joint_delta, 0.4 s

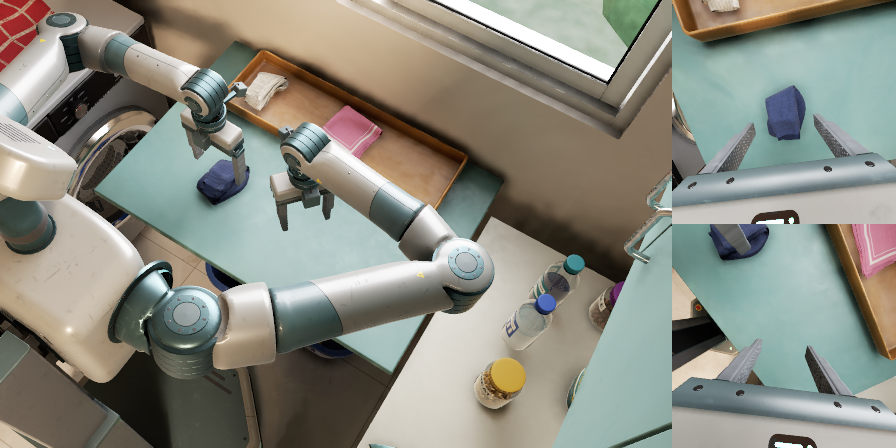R joints 81 46 -84 131 -95 94 -146, 456 -197 990, 0 0 -100, 77 -64 0, 81. L joints 71 25 -81 117 75 -98 88, 488 55 933, 0 0 -100, -4 -100 0, 109. Torso joints 762. Base. Camera -98 -544 2205, 42 21 -88, 53 -85 5

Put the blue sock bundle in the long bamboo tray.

L486501490498481509499497 B500500500
